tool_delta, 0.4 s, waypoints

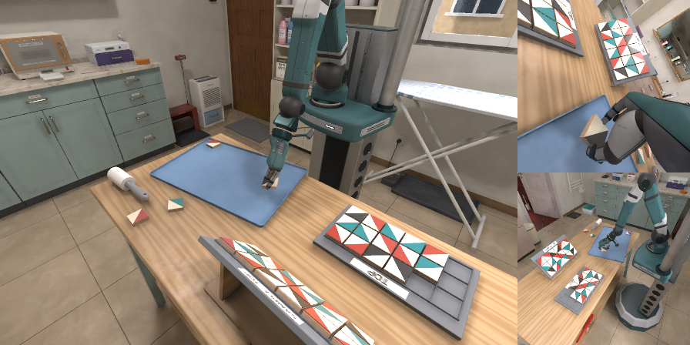R 34 487 644, -24 96 12, -25 6 -97, 28, tips 15 18 124, 15 75 125, 6 45 63. Base. Camera 554, 0 58 82, 100 1 0

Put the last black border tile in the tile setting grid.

R641550459492497457485t501513498i501487498m500500501 B500500500
